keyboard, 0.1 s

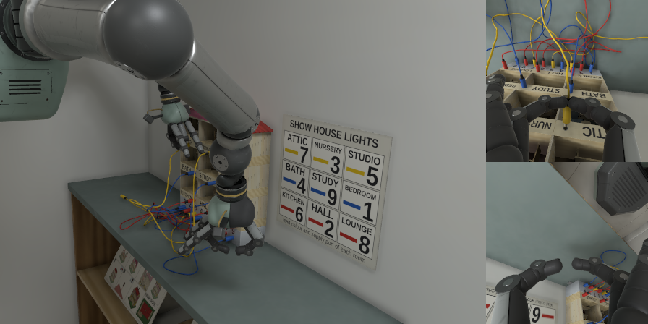R -6 412 836, 4 97 26, -99 0 17, 12, tips 0 -16 129, 23 103 129, 0 14 131, -23 103 129. L -179 307 1310, 19 98 1, -55 10 83, 1, tips 0 11 129, 23 -91 138, 0 -7 131, -23 -91 139. Base. Camera 542, 1 25 97, 100 -4 0

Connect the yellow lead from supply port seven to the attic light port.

R> a1 L> d1 w1 x1
